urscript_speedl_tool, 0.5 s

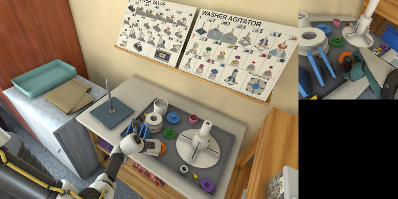R 41 790 474, -4 93 36, 100 1 9, 23, tips 15 20 124, 15 72 125, 6 44 69, -10 40 61, -21 40 55. Base. Camera 820, 2 68 73, 100 -3 0

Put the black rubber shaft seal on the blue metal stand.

speedl(in_tool([0.019, 0.000, -0.049, 0.00, 0.00, 0.00]), a=5)
rq_move(233)
set_thumb([0.000, 0.000, 0.000])
set_index([0.001, -0.002, 0.000])
set_middle([0.000, 0.002, -0.007])
set_ring([-0.002, 0.004, -0.006])
set_little([-0.001, 0.003, -0.005])
set_base([0.000, 0.000, 0.000])
